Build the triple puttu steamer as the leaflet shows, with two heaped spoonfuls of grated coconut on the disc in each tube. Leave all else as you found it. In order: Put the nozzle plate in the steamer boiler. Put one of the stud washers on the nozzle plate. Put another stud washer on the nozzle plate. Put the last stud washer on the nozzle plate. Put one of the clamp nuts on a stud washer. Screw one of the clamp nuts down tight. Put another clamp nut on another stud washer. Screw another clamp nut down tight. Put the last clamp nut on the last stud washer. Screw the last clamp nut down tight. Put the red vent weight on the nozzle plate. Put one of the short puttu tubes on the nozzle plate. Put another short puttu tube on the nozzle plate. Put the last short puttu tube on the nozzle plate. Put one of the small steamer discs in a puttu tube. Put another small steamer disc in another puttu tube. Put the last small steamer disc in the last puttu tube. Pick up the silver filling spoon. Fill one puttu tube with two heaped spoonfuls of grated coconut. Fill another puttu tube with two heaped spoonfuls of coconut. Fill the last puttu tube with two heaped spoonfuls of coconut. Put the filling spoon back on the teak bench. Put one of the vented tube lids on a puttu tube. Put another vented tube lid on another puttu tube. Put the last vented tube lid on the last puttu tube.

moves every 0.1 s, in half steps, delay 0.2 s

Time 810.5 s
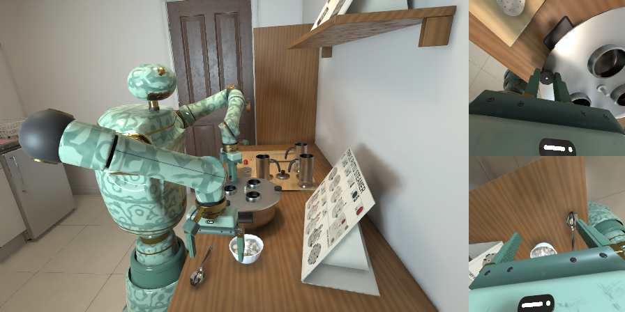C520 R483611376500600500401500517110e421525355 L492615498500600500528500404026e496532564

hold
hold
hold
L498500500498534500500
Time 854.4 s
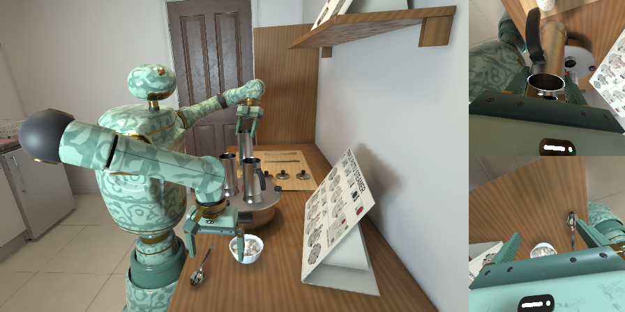C520 R483611376500600500401500517110e421525355 L507573514470588464576500435067e488540589

L525504382498550500500
L525510408500536500500
L519512439500520498500
L511508469498510498500
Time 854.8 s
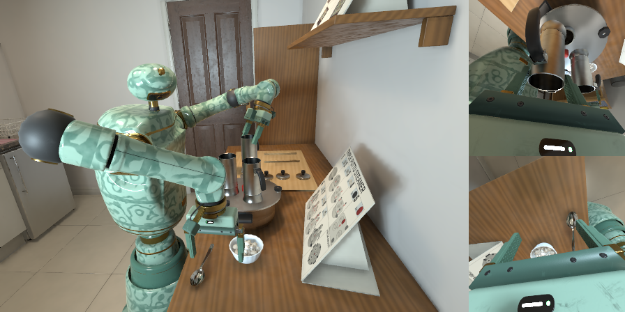C520 R483611376500600500401500517110e421525355 L511573488458588478547500412067e499536560

hold
hold
hold
hold
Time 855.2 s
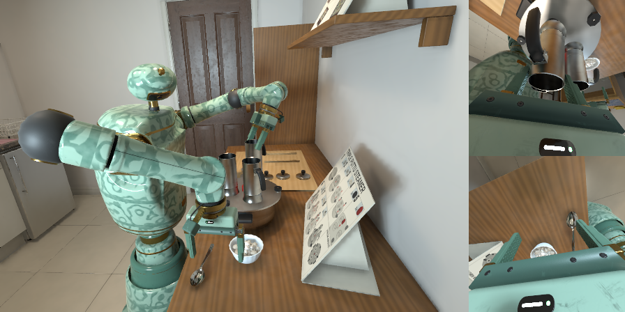C520 R483611376500600500401500517110e421525355 L513575483457588480541499409067e500536555

L496516500
L494536500
L496542500
L498536500
L498522500
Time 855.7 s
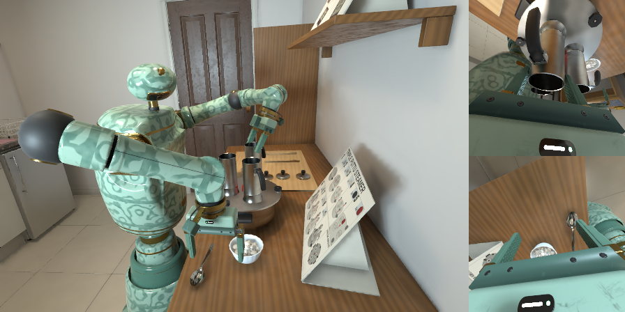C520 R483611376500600500402500517110e421525355 L513581482457588480541499409067e501540556

hold
hold
L500500500500500500512
hold
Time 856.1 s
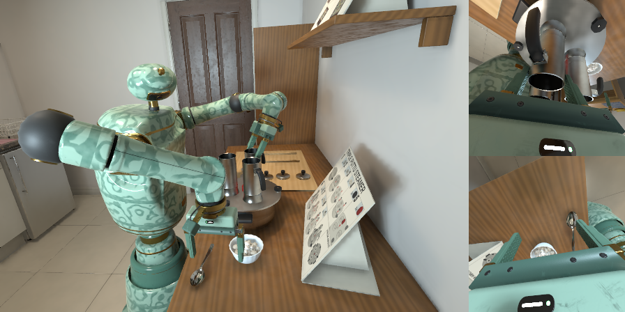C520 R483611376500600500401500517110e421525355 L513584482457588481541500409067e501542556

hold
L498500500498500500500
hold
hold
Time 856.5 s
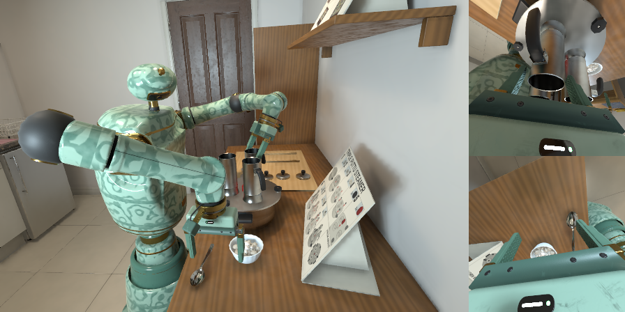C520 R483611376500600500402500517110e421525355 L513584482457588480541500409079e501542556

hold
L500466502
L500434506500500498497
L502426524503500492500
L504442544507500489500
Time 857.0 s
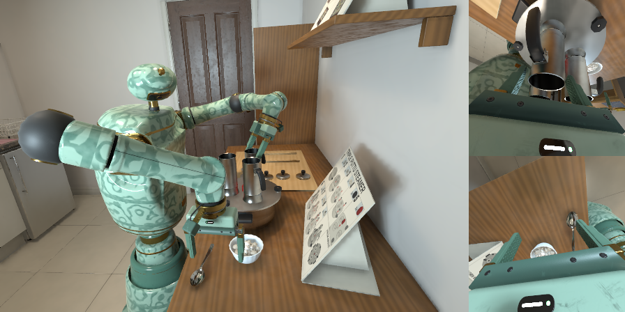C520 R483611376500600500402500517110e421525355 L513580483457588480541500409079e500538556

L508470555507500489500
L506496551505500490500
L504506530502500494500
L501502510
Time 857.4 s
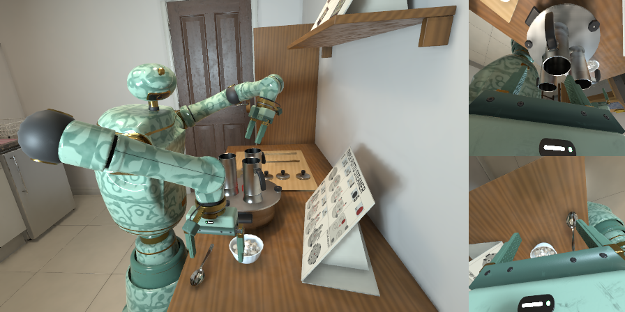C520 R482611376500600500401500517110e421525355 L514570492464592483542500409076e497532563

hold
hold
B499500500
B492497500
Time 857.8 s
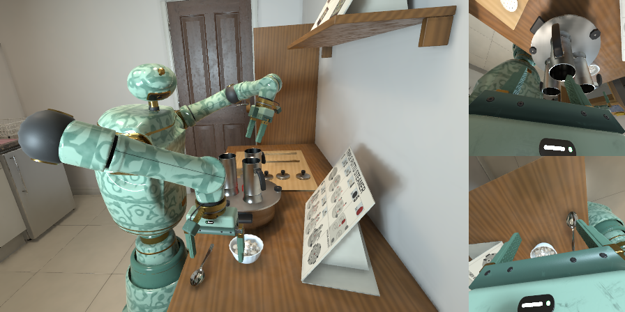C520 R483611376500600500402500517110e421525355 L514571494466593484542500409076e497532564

B481491499
B471486499
B466484499
B468485499
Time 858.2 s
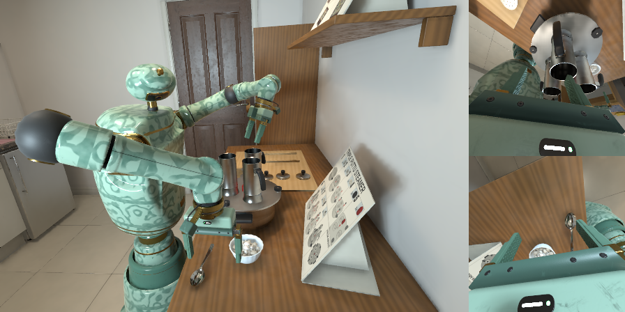C520 R476611373500600500402500517110e413525352 L508571491465592484541500409076e490532561

B478490499
hold
hold
hold
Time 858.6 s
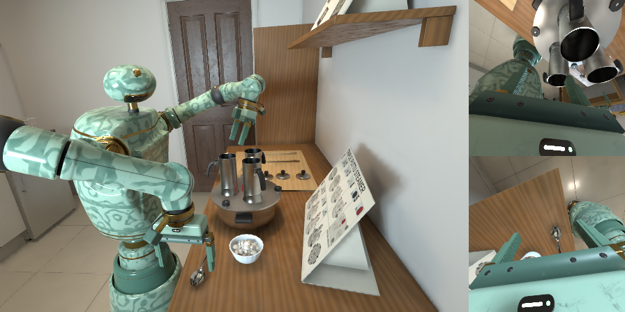C520 R464611369500600500402500518110e403525348 L496570487466593484541500409076e480532557

hold
hold
hold
hold
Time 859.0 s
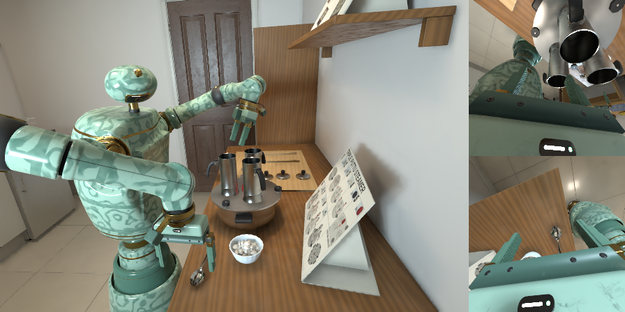C520 R465611369500600500402500518110e403525348 L498571487466593484541500409076e480532557

hold
hold
L500490524
L504486554502500496500
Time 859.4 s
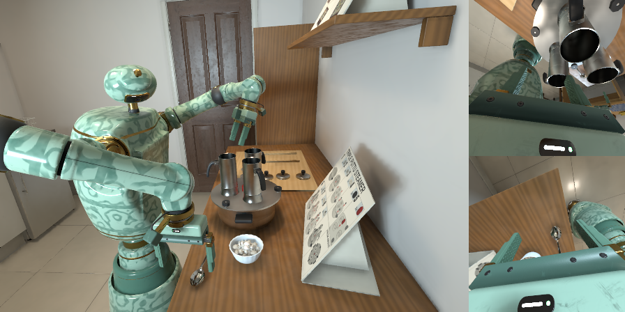C520 R465611369500600500402500518110e403525348 L498571487466593484541500409076e480532557

L509510589505500490500
L511544609507500487500
L513572613507500483500
L512590605509500483500
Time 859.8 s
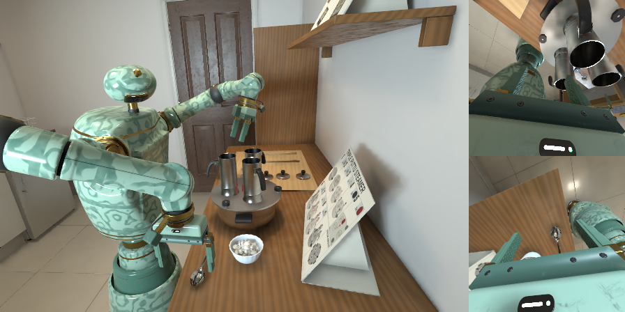C520 R465611369500600500402500518110e403525348 L499572501470594486541500409076e475532571

L511606593509500483500
L510614577509500483500
L509624565510500481500
L508628551508500481500
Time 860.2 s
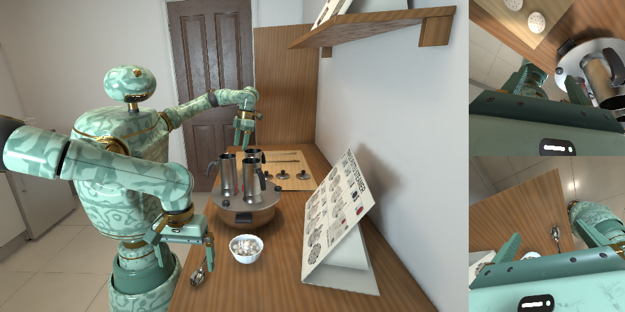C520 R465611369500600500402500518110e403525348 L502596524484598493541500409076e469542587

L507628537507500483500
L504622524507500485500
L503596514505500488500
L502560506503500492500
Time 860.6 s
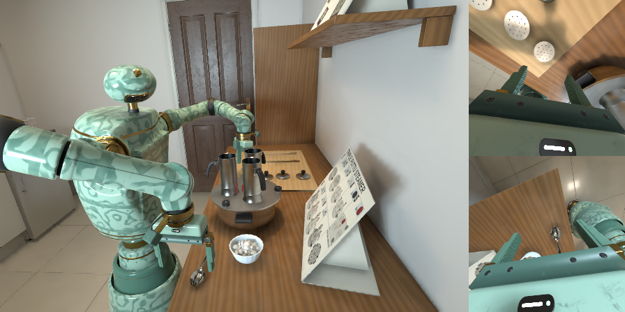C520 R465611369500600500402500518110e403525348 L503620532495600498541500409076e466554592

L502532502
L500516502
hold
hold
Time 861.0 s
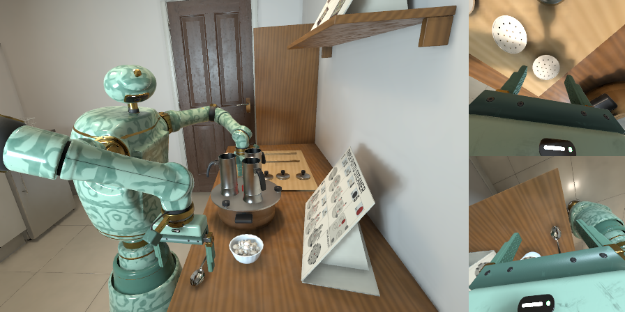C520 R465611369500600500402500518110e403525348 L504632534500600500541500409076e466558593

hold
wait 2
L500514502
L500526502
L500528502
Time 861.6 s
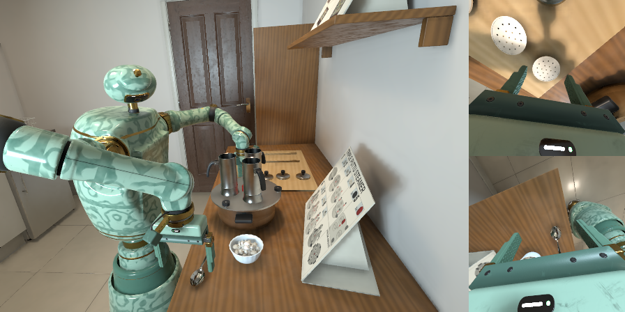C520 R465611369500600500402500518110e403525348 L504634534500600500541500409076e466559593

L500520502
L500514500
L500508500
hold
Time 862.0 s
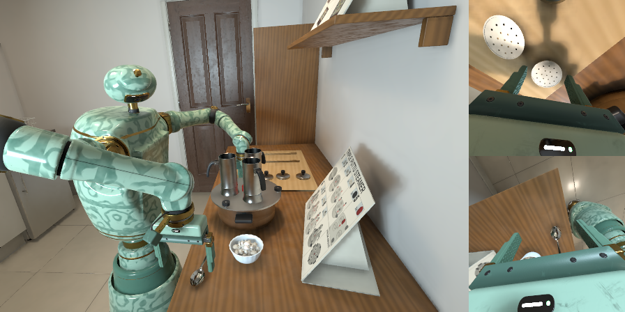C520 R465611369500600500402500518110e403525348 L504638535500600500541500409076e467561592

hold
L498498500500500498460
L498498500500500498460
L500498500500500500460
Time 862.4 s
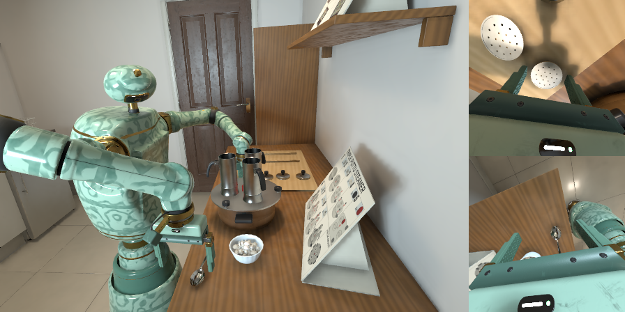C520 R465611369500600500402500518110e403525348 L504639535500600500541500409059e467561592

L500500500500500500490
L500500500500500500490
L498498500500500500490
hold
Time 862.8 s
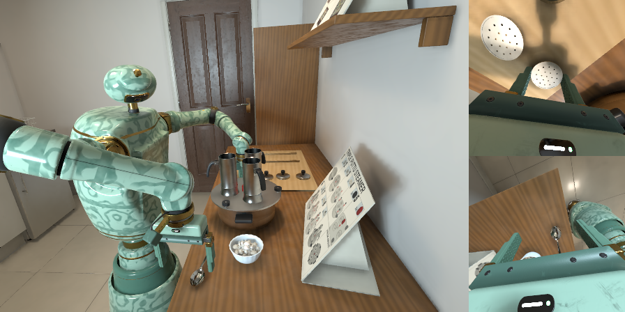C520 R465611369500600500402500518110e403525348 L504639535500600500541500409058e467561592

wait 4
L500484500
L500464500
L500434496
L501406492
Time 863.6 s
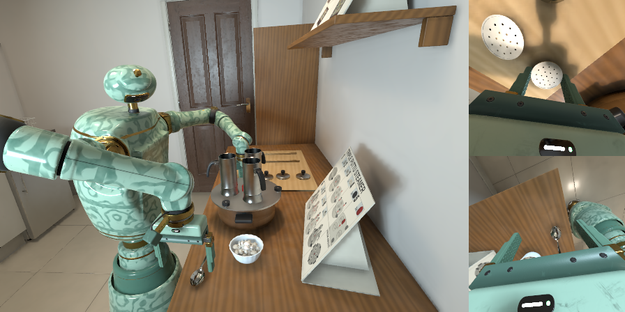C520 R465611369500600500402500518110e403525348 L504637534500600500541500409058e466560593

L503384486
L504372480
L507366468
L508370454
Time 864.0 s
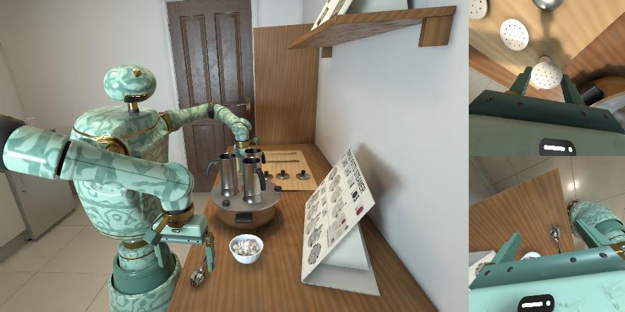C520 R465611369500600500402500518110e403525348 L505616532501600500541499409058e466549592

L509376439
L510388425
L511402407
L513416393
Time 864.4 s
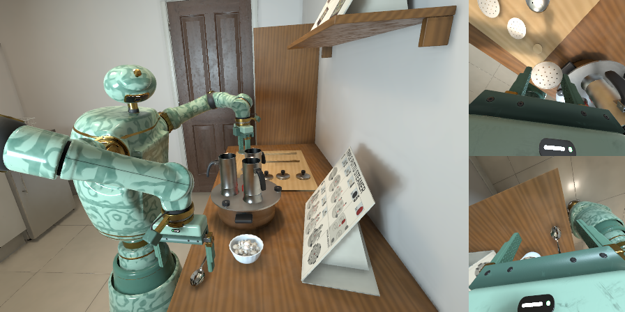C520 R465611369500600500402500518110e403525348 L507586519500600500541500409058e471535581

L513436383
L512452375500500500500
L514472369
L515486365
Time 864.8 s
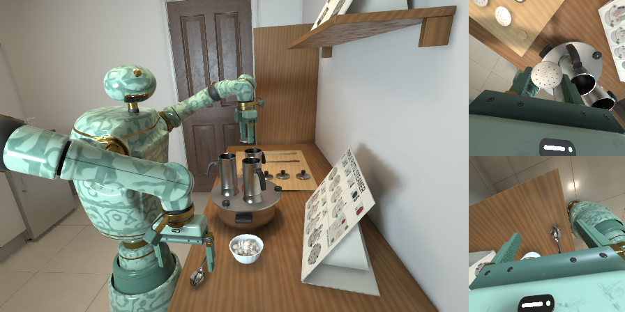C520 R465611369500600500402500518110e403525348 L510572498500600500541500409058e477526558

L517502367
L516512377
L511516409
L507516440
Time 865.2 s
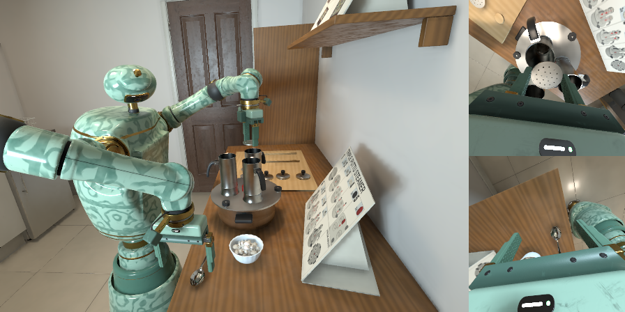C520 R465611369500600500402500518110e403525348 L513570467499600501541501409058e479525529

L504512472
L503508488
L502502496
L500500498
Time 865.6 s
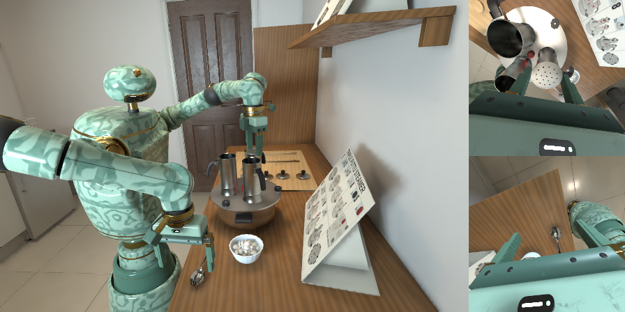C520 R465611369500600500402500518110e403525348 L514573458500600500541500409058e478528520

hold
hold
hold
hold
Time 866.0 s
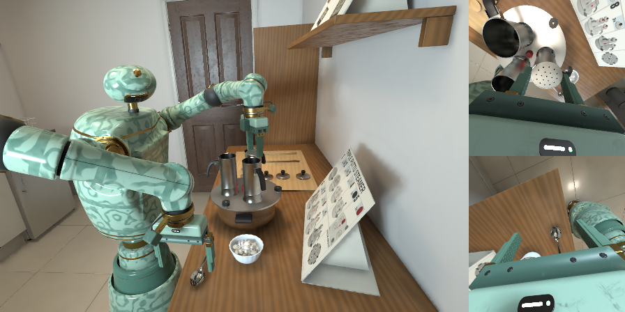C520 R465611369500600500402500518110e403525348 L514573458500600500541500409058e478528519

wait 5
L488510497
L479520492
L482522495
L492520497
L496512500
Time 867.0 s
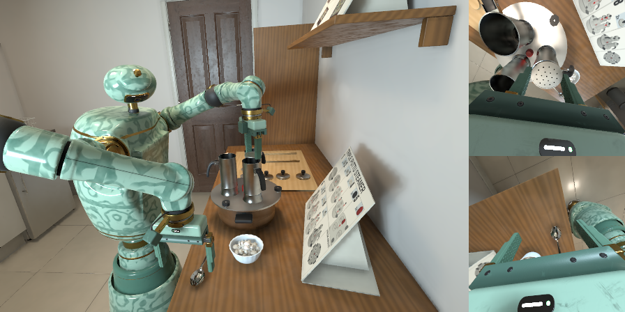C520 R465611369500600500402500518110e403525348 L512576457500600500541500409058e479529521

hold
hold
hold
hold
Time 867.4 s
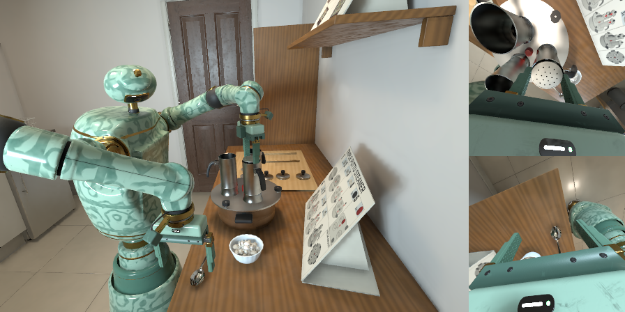C520 R465611369500600500402500518110e403525348 L511578457500600500541500409058e480530521

hold
hold
L500498502500500500512
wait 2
L498500500
L504492502
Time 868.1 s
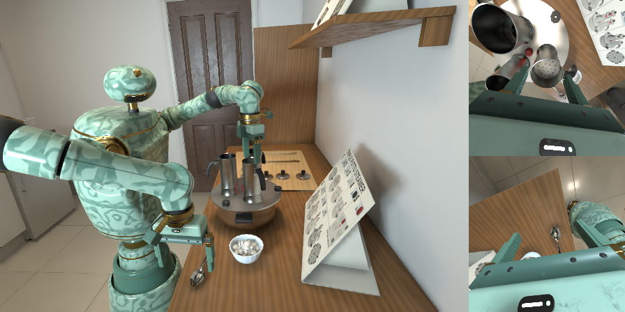C520 R465611369500600500402500518110e403525348 L511578457500600500541500409070e479530521

L513480507
L519472510
L519470510
L515476507
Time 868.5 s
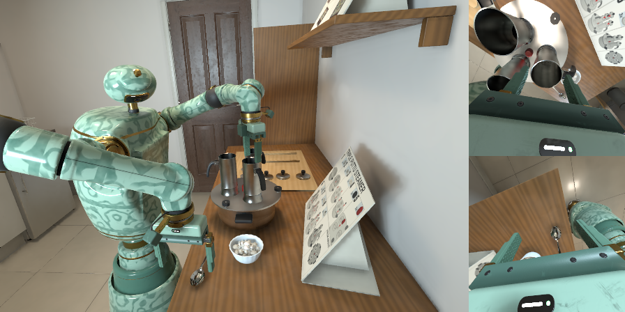C520 R465611369500600500402500518110e403525348 L514575458500600500541500409070e479528520

hold
hold
hold
hold
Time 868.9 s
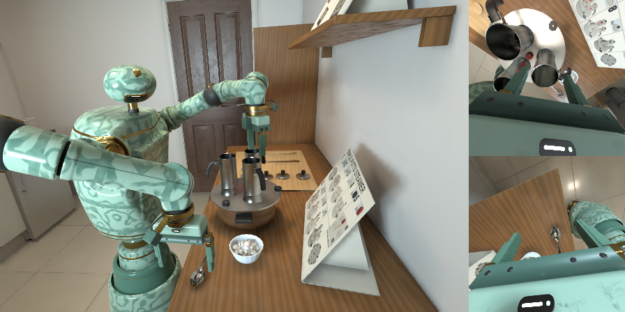C520 R465611369500600500402500518110e403525348 L516572459500600500541500409070e478527519

L486488519
L473478542500500500506
L458480575
L450492600
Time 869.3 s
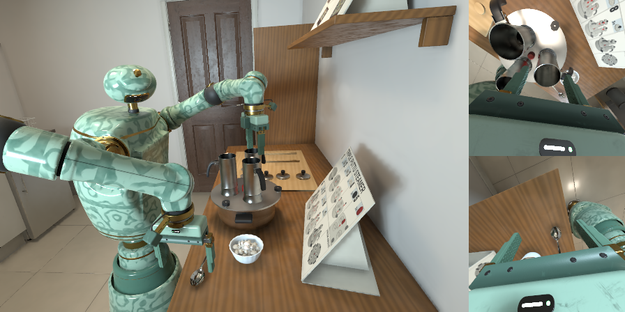C520 R465611369500600500402500518110e403525348 L512569464500600500541500409076e478525525

L451502616
L456510621
L462520623
L470528626e476528622
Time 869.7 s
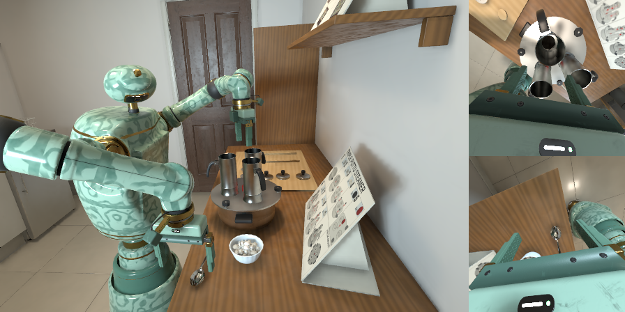C520 R465611369500600500402500518110e403525348 L502570488501600499541499409076e478524552

L480534625
L486542623
L492550622
L499558618
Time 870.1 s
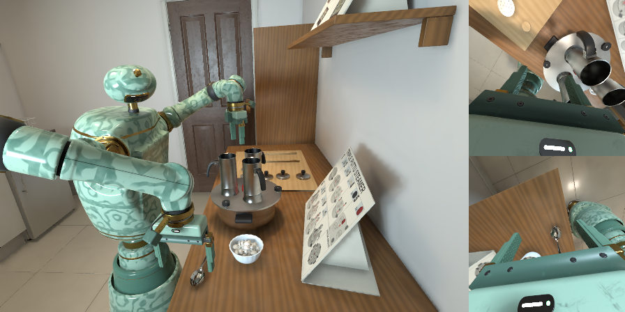C520 R465611369500600500402500518110e403525348 L499577511500600499541499409076e471530577

L507566613
L514574607502500500500
L516584600
L519590588
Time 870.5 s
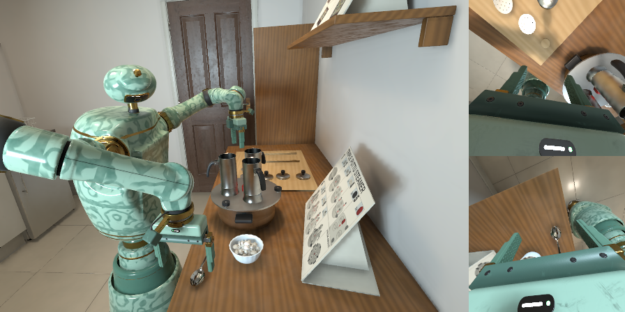C520 R465611369500600500402500518110e403525348 L500593538500600499541499409076e460540595

L520600574
L521610564
L516612549
L511608533
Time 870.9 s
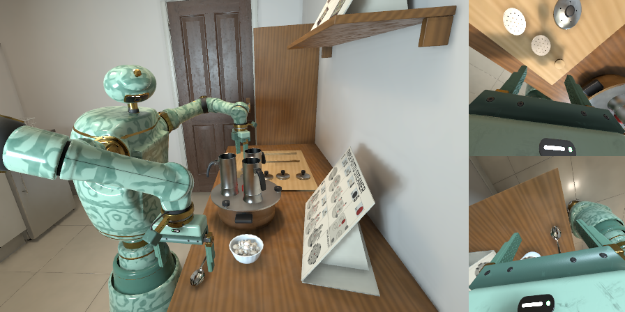C520 R465611369500600500402500518110e403525348 L504615553500600500541500409076e454550603

L509584519
L505554510
L502528506
L500514502
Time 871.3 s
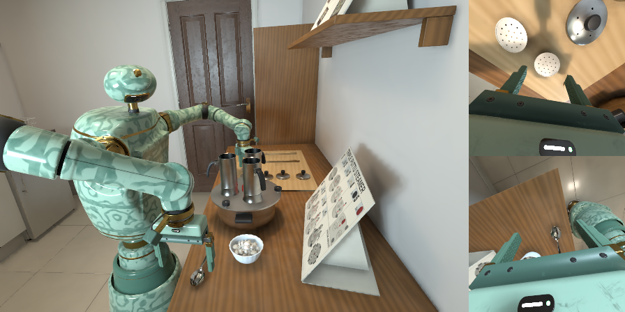C520 R465611369500600500402500518110e403525348 L506630557500600500541500409076e454557603

L500504500
hold
hold
hold
hold
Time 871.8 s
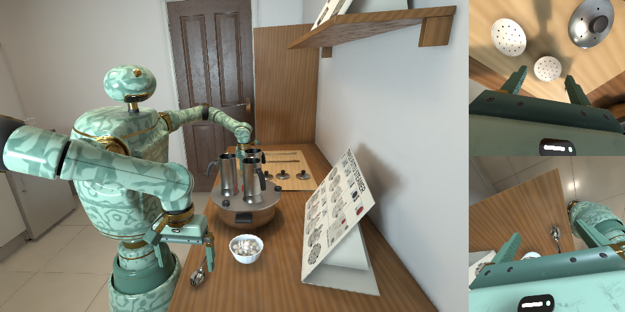C520 R465611369500600500402500518110e403525348 L506632557500600500541500409076e454558603

L502512500
L504526498
L502528498
L500520500
L498514500
